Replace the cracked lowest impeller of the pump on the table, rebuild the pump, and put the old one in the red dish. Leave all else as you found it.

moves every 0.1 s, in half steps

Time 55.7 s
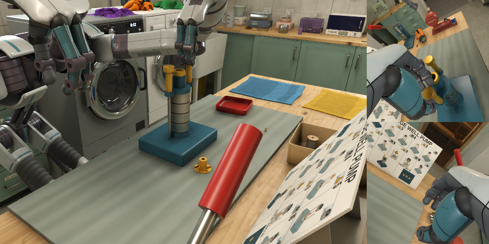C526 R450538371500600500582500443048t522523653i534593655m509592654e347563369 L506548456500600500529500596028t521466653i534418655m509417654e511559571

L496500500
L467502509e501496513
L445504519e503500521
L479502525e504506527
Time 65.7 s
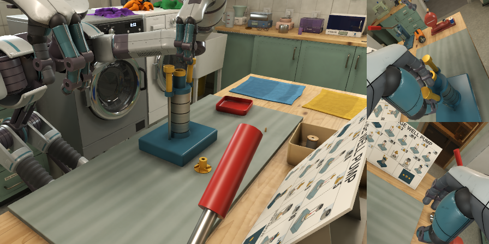C526 R450538370500600500582500443048t522523653i534593655m509592654e347563369 L508548459500600499530501596031t522466653i534416655m509414655e511559574

L563504455t499500500
L503502474e496488482
L453498504
L448496517
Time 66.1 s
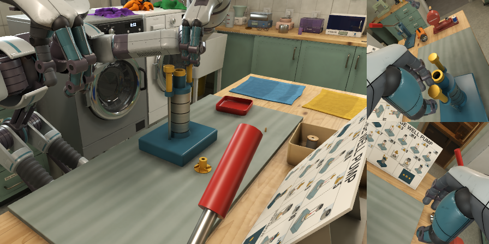C526 R451539370500600500582500443048t522524653i534593655m509592654e347563368 L507548456500600500529500596028t521466653i534418655m509418654e510558570

L476498511
hold
hold
hold
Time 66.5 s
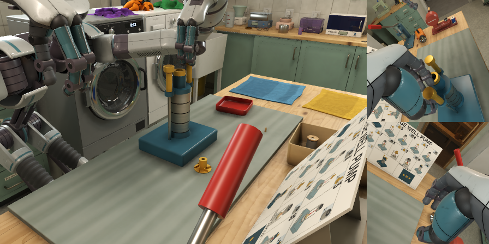C526 R450539370500600500582500443048t522524653i534593655m509592654e347563369 L506548456500600500529500596028t521466653i534418655m509418654e510558572

hold
hold
hold
hold
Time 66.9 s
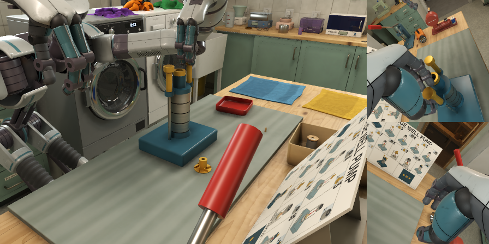C526 R450538371500600500582500443048t522523653i534593655m509592654e347563369 L506548456500600500529500596028t521466653i534418655m509418654e510558571

hold
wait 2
Lt500497500i500503500m500502500
Lt500495500i500505500m500505500
Li500505500
